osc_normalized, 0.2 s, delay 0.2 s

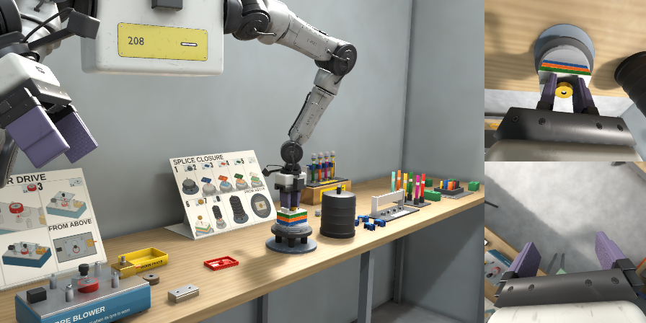R 545 -285 438, 34 46 -82, 88 -46 10, 94. L -121 501 141, 0 0 -100, -16 99 0, 29. Base. Camera 1092 -363 502, -86 48 -15, 49 87 1

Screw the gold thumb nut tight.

[0.000, 0.000, 0.000, 0.000, 0.000, 0.000, -1.00, 0.000, 0.012, 0.000, 0.001, 0.001, -0.235, 0.59, 0.000, 0.000, 0.000]
